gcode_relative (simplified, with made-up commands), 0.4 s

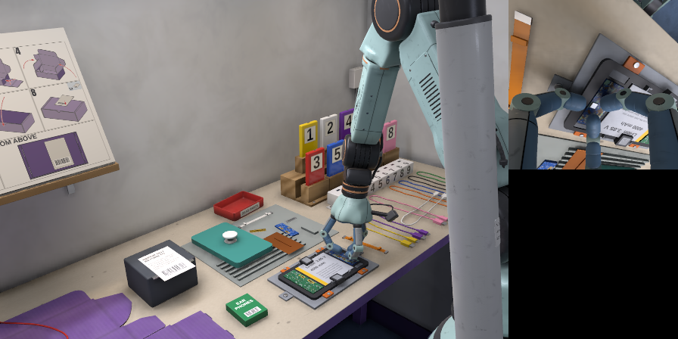R 321 -89 817, 0 17 -98, 2 98 17, 20, tips 0 -18 133, 15 9 132, -15 9 132. Base. Camera -254 700 1426, 69 -62 -37, -68 -73 -5

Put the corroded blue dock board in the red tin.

G91 G1 X0.0 Y-0.3 Z-4.7 A0.0 B0.0 C0.0 S20.1
